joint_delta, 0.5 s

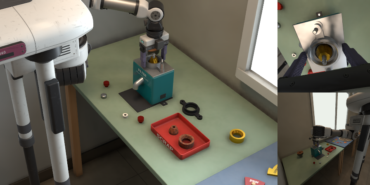R joints -73 101 97 109 82 80 55, 687 157 170, 0 0 -100, 100 0 0, 88. Torso joints 666. Base. Camera -245 -1120 1212, 44 66 -61, 83 -55 2

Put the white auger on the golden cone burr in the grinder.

R472542424523439549511460 B500500500
